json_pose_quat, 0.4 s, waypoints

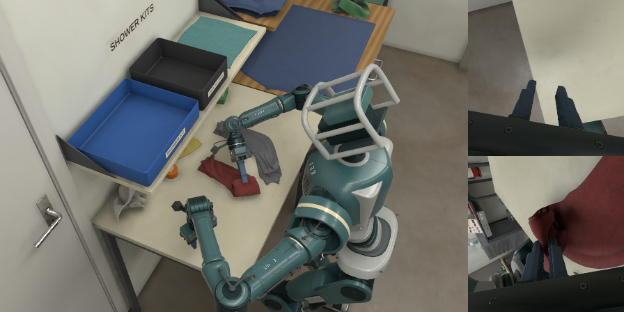R 383 -40 834, -51 61 -61, 39 -47 -79, 9. L 398 289 890, 8 -3 -100, -42 -91 0, 30. Base. Camera -55 982 2255, 28 -59 -76, -91 -41 -1
{"right": {"position": [0.383, -0.040, 0.834], "rotation": [0.416, -0.844, -0.304, 0.149], "gripper": 0.009}, "left": {"position": [0.398, 0.289, 0.890], "rotation": [0.008, 0.975, -0.217, 0.040], "gripper": 0.030}, "base": [0.000, 0.000, 0.000]}

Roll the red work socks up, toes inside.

{"right": {"position": [0.392, -0.051, 0.821], "rotation": [0.447, -0.825, -0.304, 0.162], "gripper": 0.008}}
